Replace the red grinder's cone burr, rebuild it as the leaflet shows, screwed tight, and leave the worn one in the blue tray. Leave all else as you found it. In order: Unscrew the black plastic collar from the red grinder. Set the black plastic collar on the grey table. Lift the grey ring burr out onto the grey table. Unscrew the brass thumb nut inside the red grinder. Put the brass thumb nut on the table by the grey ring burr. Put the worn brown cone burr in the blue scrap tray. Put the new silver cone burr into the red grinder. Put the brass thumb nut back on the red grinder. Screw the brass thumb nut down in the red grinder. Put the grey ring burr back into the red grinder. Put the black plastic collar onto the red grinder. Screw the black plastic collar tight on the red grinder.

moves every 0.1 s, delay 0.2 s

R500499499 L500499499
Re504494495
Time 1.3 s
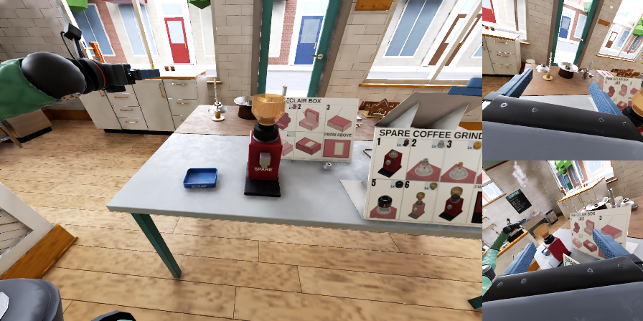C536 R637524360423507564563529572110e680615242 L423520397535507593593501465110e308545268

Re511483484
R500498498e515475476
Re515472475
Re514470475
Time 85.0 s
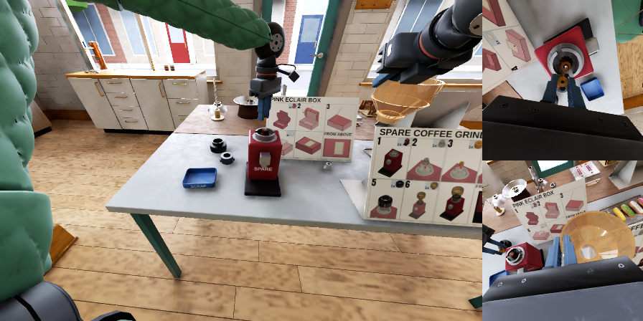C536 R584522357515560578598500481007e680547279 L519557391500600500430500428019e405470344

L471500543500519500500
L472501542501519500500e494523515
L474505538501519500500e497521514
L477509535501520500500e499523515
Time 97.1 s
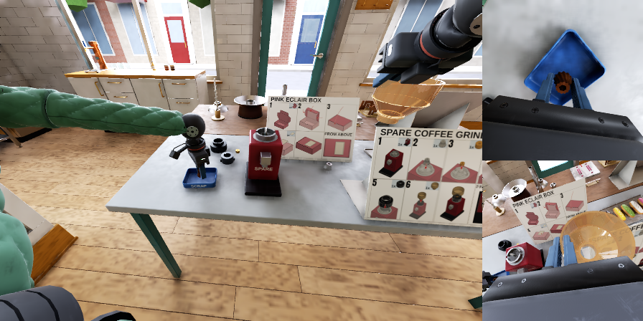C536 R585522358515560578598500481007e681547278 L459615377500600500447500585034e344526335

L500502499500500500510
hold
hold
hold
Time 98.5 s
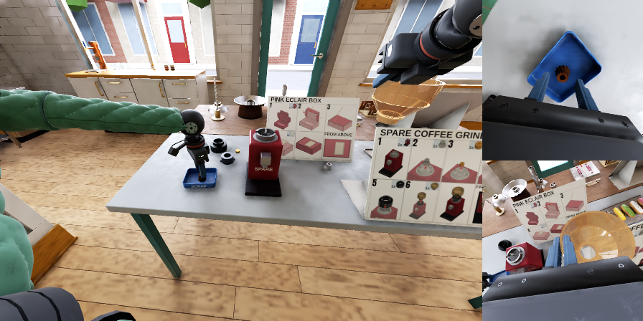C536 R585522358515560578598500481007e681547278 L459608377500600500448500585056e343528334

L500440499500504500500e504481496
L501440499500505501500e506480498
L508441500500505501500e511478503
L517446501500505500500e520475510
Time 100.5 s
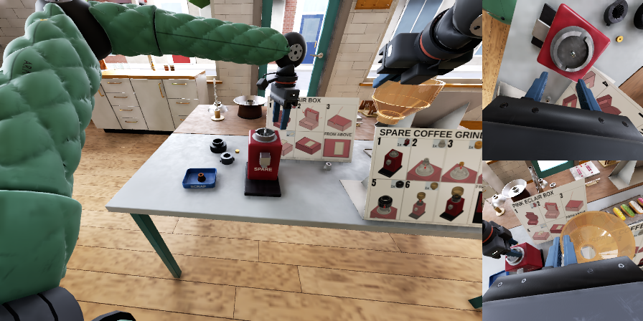C536 R584523357515560578598500481007e680547278 L537563386500600500478500598056e413495363

L546532506500504499500e552523515
L547534506501505500500e554525513
L546534506501504500500e553526511
L546534505501504499500e553529510
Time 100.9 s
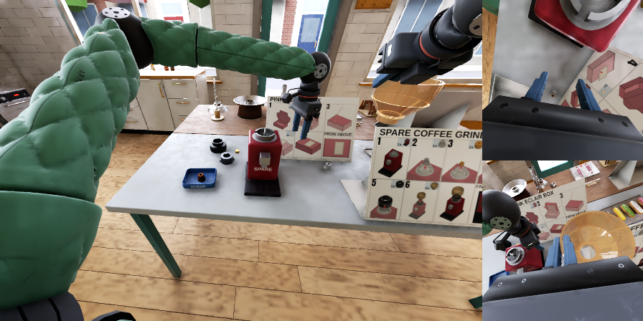C536 R584522357515560578598500481007e680547278 L558575389500600499484500599056e434501368

L546533506501504499500e553531508
L545533506501505499500e553531505
L546534506500505499500e555534503
L543531506500504499500e552532500
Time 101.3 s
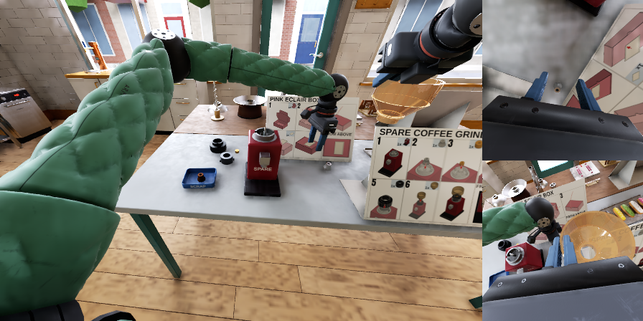C536 R584522357515560578598500481007e679547278 L577589391499600500490500599056e454510371

L534524504501503499500
L522516503
L510507502501501500500
L503502501
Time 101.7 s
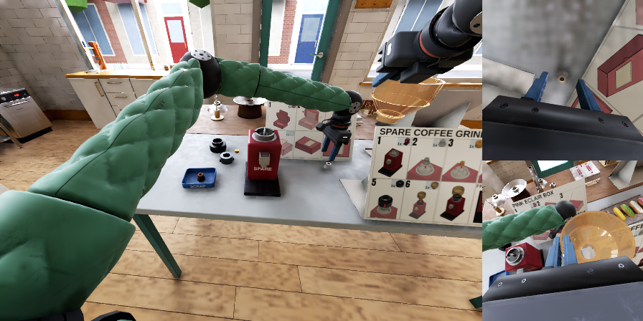C536 R584522357515560578598500481007e679547278 L595602393500600500496500600056e472519371

hold
hold
hold
hold
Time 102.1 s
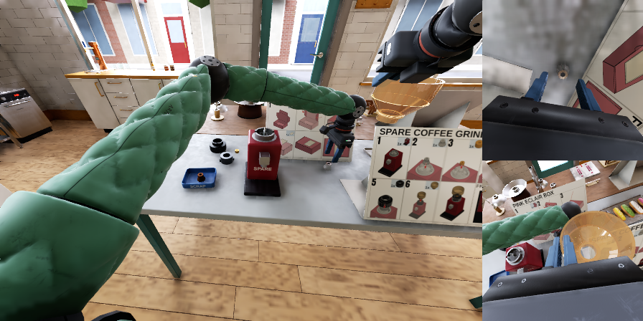C536 R583522357515560578598500481007e679547279 L598605394499600500497500600056e476522371

L498498499
L497498499
L497498500
hold
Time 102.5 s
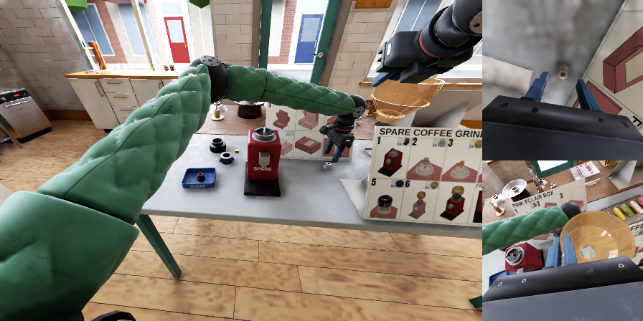C536 R584522357515560578598500481007e679547279 L598605394500600500497500600056e476522371

hold
hold
L500502499500506499490
L502506500500512499500
L502511501500515500500
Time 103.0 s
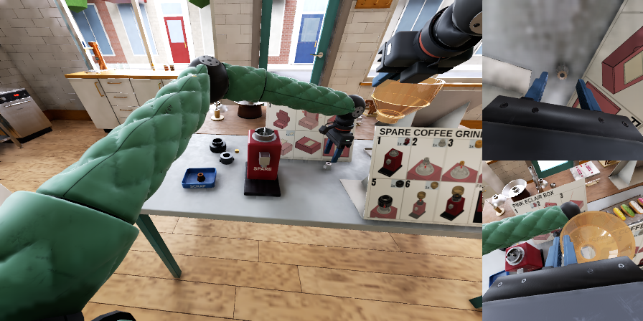C536 R584522357515560578598500481007e679547279 L597605394500600500497500600056e475522371

L502513501500514500500e512516501
L501521500500509500500
L500526500500504500500
L499525499
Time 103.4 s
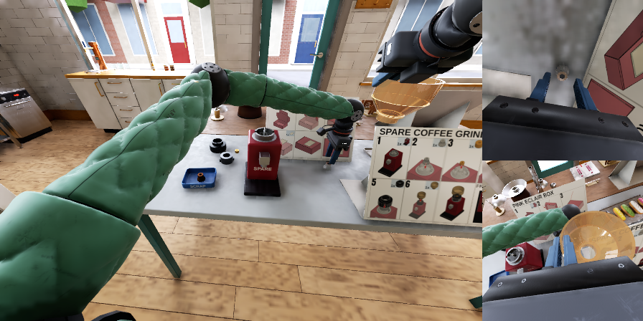C536 R584522357515560578598500481007e679547279 L599609395500600500515500599046e476526372

L499517499
L499507499
L499501499
hold
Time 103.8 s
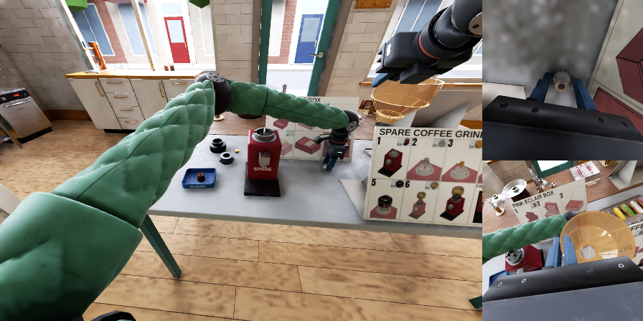C536 R583522357515560578598500481007e679547279 L599619395500600500518500598046e477532373

L499499499500500500460
L499499499500500500460
L499498499500500500460
hold
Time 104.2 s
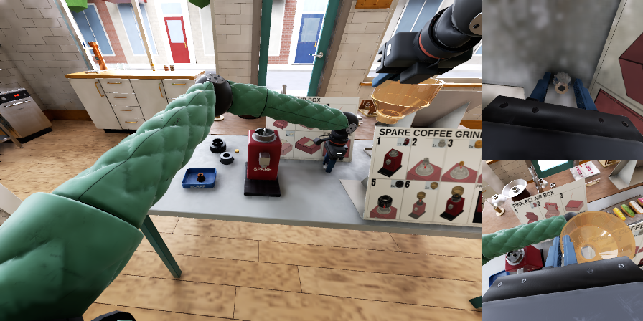C536 R584522357515560578598500481007e679547279 L599620395500600500518500598040e478532373

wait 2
L499489499e505500498
L499478499500499499500e504492497
L498464499500495499500
L495456499500489500500
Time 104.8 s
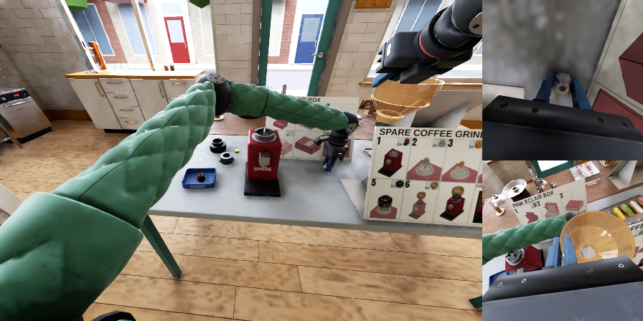C536 R583522357515560578598500481007e679547279 L599619395500600500518500598034e478532373

L488451498500485500500
L481450498500483500500e487475497
L477449497500483500500e483472496
L476448496500482500500e483472495
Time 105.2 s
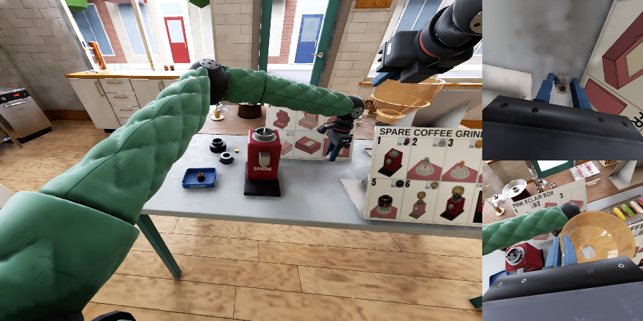C536 R583522357515560578598500481007e679547279 L597603394500600500505500600034e474522372

L475449495500482500500e482475495
L474448496499482500500e481475494
L473451496499482500500e481476493
L469453496500482500500e478475492
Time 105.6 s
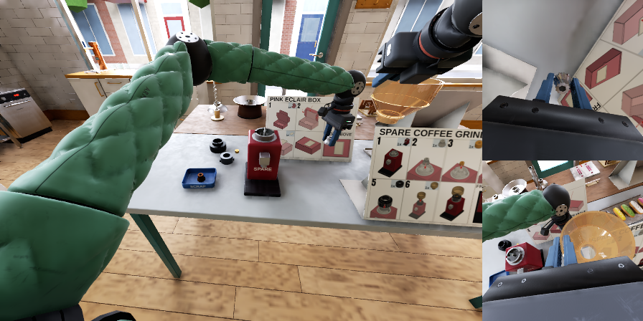C536 R584522357515560578598500481007e679547279 L588583393501600501480499598034e464508369

L465460495500482501500
L460466495500481500500
L456476494499481500500e465486495
L451482493499481500500e460487494
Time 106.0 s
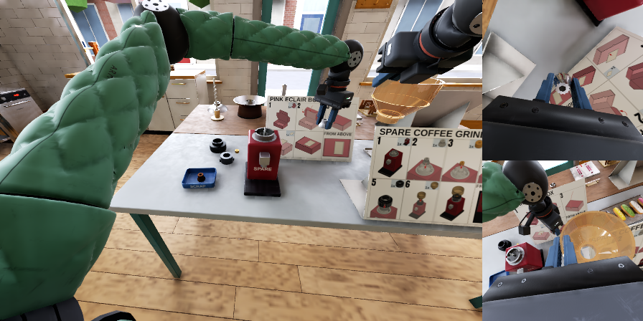C536 R584522357515560578598500481007e679547279 L576565392500600501456500590034e452495365

L448490493499482500500e458491494
L445497493500482500500e456495494
L445500492500483501500e455497493
L443501492500482501500e454498491
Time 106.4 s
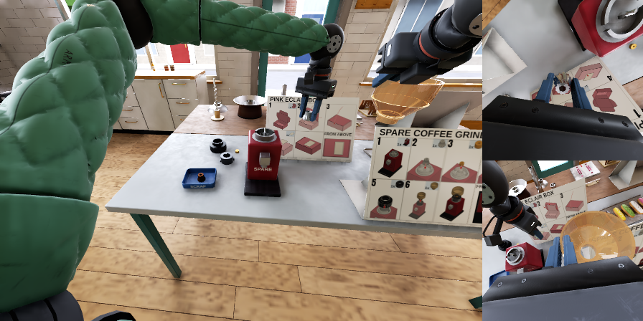C536 R584522357515560578598500481007e679547278 L557558390501600500434500575034e433488362

L446501492500483500500e456499490
L447502493499483500500e457500489
L458501494499487500500
L472500496500492500500
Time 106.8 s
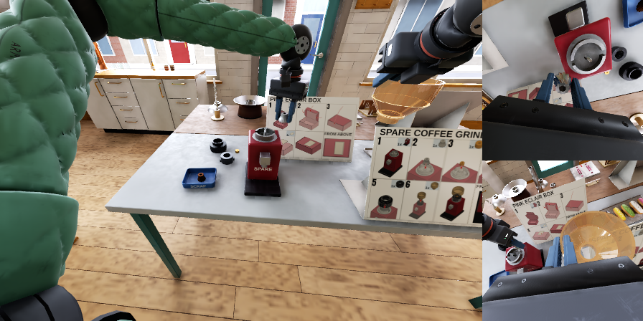C536 R584522357515560578598500481007e680547278 L535559387500600501417500556034e413485357

L485499497500495501500
L493499498
hold
hold
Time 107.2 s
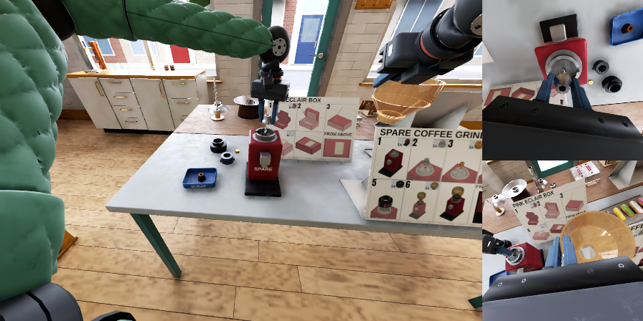C536 R584522357515560578598500481007e680547278 L523559385500600500410500544034e401485353

hold
L498507499
L498517499
L499524499500499499500e505511509
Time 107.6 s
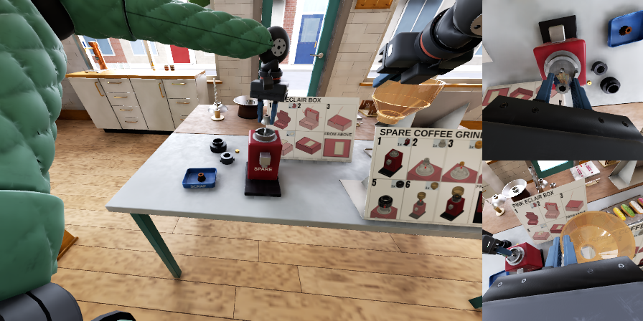C536 R584522357515560578598500481007e680547278 L522559385500600500410500543034e401485353

L499524499
L499520499
L498516499
L499508499
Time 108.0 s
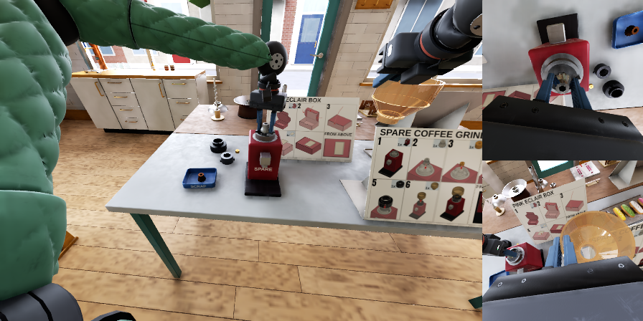C536 R584522357515560578598500481007e680547278 L522568385500600500410500543034e401488355

L499502499
hold
hold
L499500499500500500510
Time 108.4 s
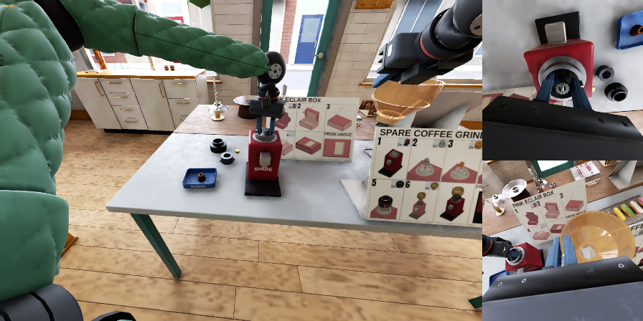C536 R584522357515560578598500481007e680547278 L522573385500600500410500543034e401490357

L499500499500500500503
L499496499
L499488499
L498479499e502495498
L498473499e503492496
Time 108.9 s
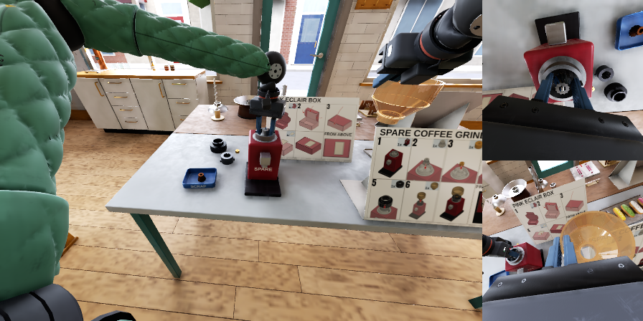C536 R584523357515560578598500481007e680547278 L522572385500600500409500542037e402490356

L496471503500497500513e502492496
L493473510500490500500
L486480520500485500500
L478490532500482500500
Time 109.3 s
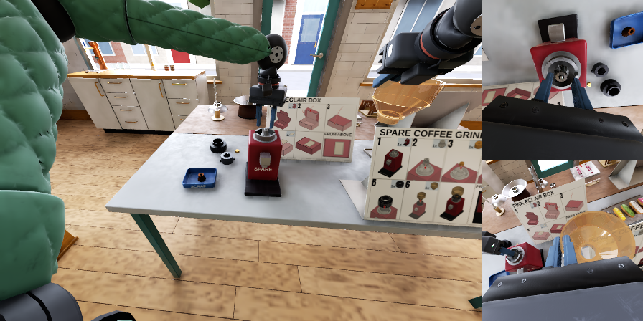C536 R584522357515560578598500481007e680547278 L521562386500600500408500540037e401486354

L473497540500480500500e494506501
L472499542500480500500e496506502
L473498541501480500500e498506503
L473499541501480500500e499508505
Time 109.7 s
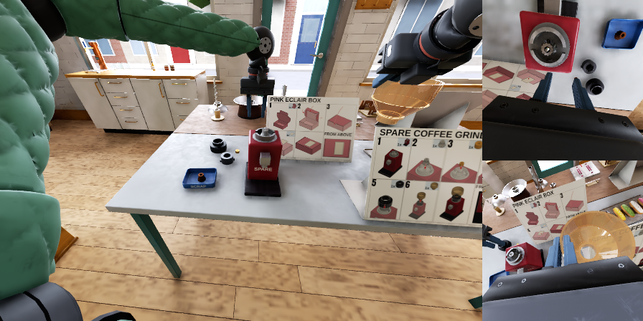C536 R584522357515560578598500481007e680547278 L513559400500600500401500515049e397486352

L474502539501481500500e501508506
L477506535500481500500e503509507
L479512531500480500500e505510508
L483518526500480500500e506511509
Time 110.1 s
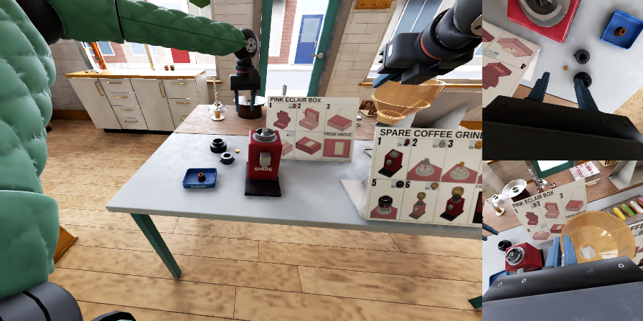C536 R584522357515560578598500481007e680547278 L503559417500600500401500487050e394487352

L486524521501481500500
L490529515501481500500e502523515
L492536510501480500500e500530517
L494542506500480500500e503528516
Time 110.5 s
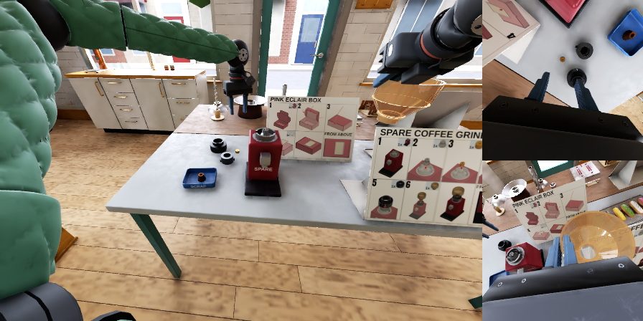C536 R584522357515560578598500481007e680547278 L497568427500600500408500460050e394490353

L497546502500481500500e506524515
L499547500500481500500e503532517
L499548499501480500500e502534517
L498549499501480500500e506529515
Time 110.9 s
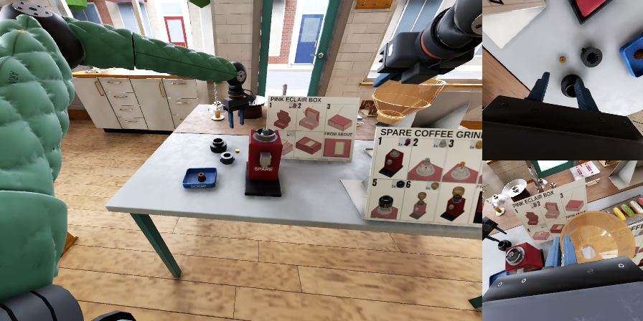C536 R584522357515560578598500481007e680547278 L495586429500600500423500436050e394499358

L500544499500482499500e510520512
L500533499500487499500e508520511
L499521499500491500500e503523510
L499508499e500521508
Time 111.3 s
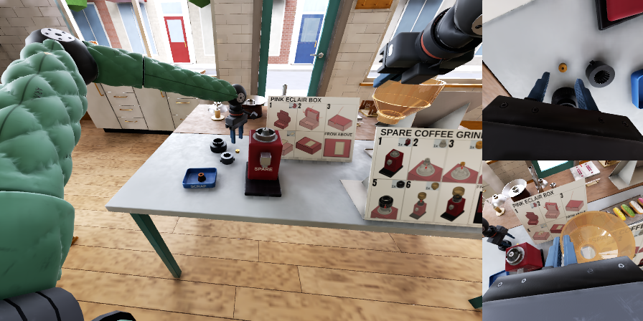C536 R584522357515560578598500481007e680547278 L495605429500600500443500418050e394509362

L499502499e501516506
hold
hold
hold
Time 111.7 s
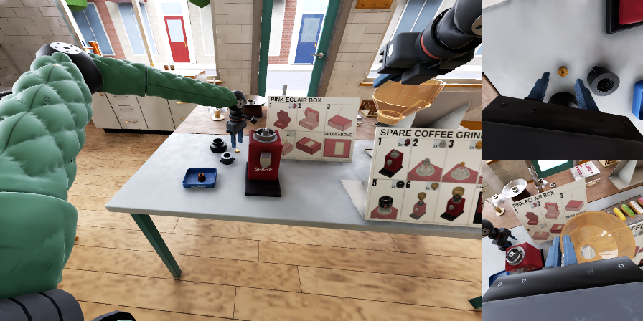C536 R584522357515560578598500481007e680547277 L495609429500600500447500415050e393515364

hold
hold
L500499499
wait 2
L499499499
hold
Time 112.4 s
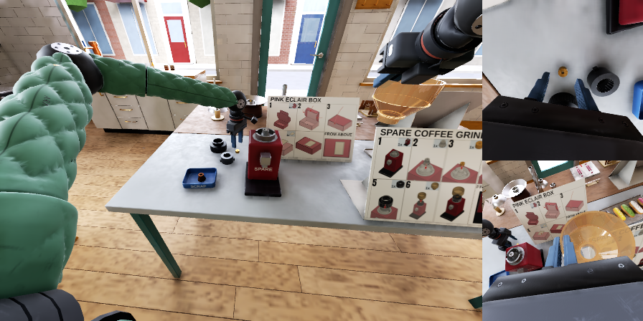C536 R584522357515560578598500481007e680547278 L496609429500600500447500415050e393515365

hold
L499512499500499500486
L499524498
L499528498
L500519500
L500511499
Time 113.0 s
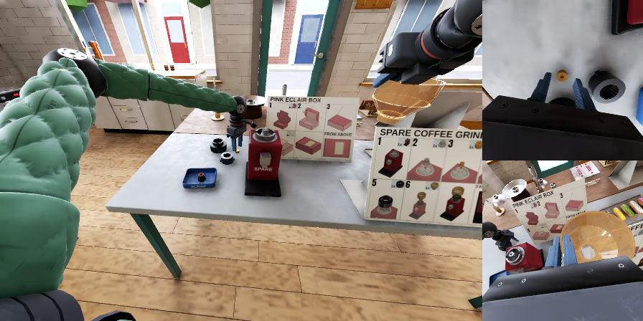C536 R584522357515560578598500481007e680547278 L495616429500600500448500415036e393518366

hold
L499498499
L499498500501500500464
L499498500
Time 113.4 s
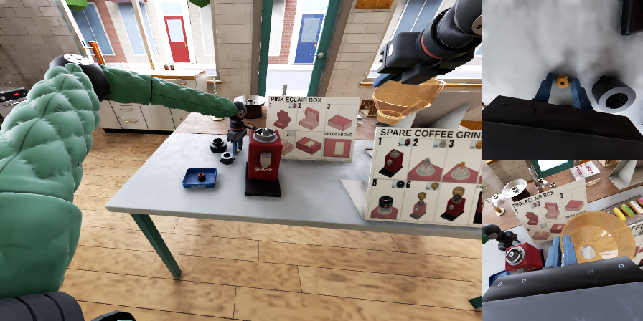C536 R584522357515560578598500481007e680547278 L496620429500600500448500415036e394521367

hold
hold
hold
hold
L499491499e506499502
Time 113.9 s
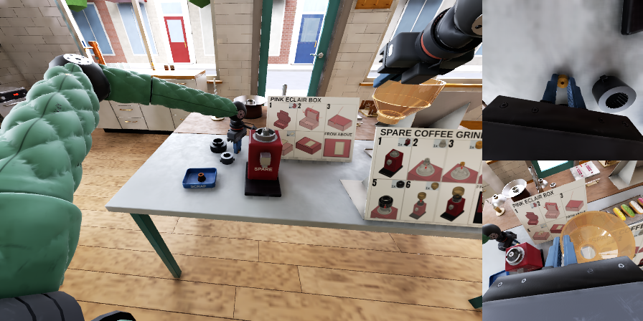C536 R584522357515560578598500481007e680547278 L496620429500600500448500415019e393521367

L499482499e504495500
L500469499e503490498
L499461498500499500500e502489497
L499452499500498500500e502486496
L499447499499497500500e502483495
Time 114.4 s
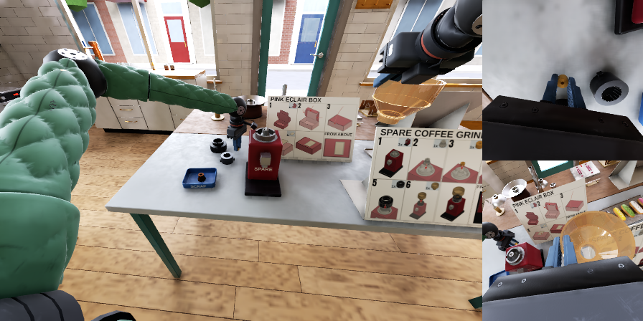C536 R584522357515560578598500481007e680547277 L496614429500600501448501415019e393517365

L499444499499497500500e503481494
L499444499500497500500e504481494
L499445499500497500500e505482494
L500445497e506483495
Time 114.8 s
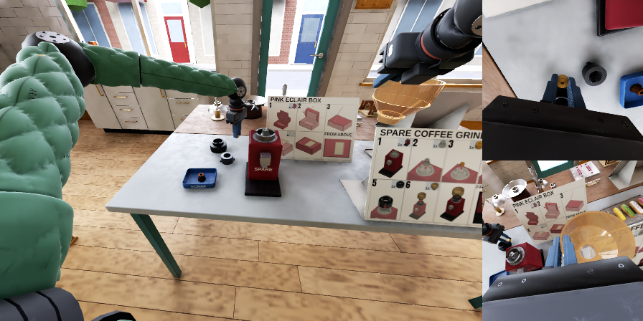C536 R584522357515560578598500481007e680547278 L496594429500600500451500413019e391509362

L504446492500498500500e507482494
L508449485500497500500e509481494
L515459474500496500500e510482495
L521470464500497500500e511484496
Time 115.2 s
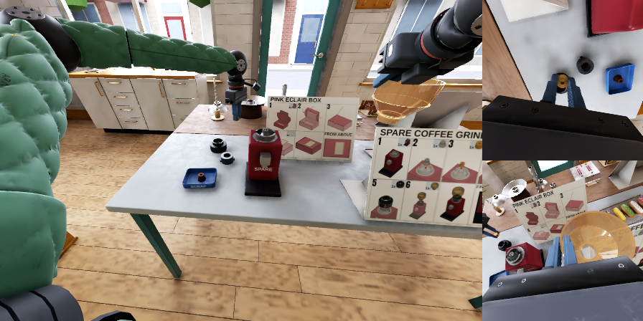C536 R584522357515560578598500481007e680547278 L496571428500600500454500411019e391500357

L526482457500497500500e513486498
L527493455500497500500e514490500
L527499454499497500500e515492501
L528502453499498500500e516492502
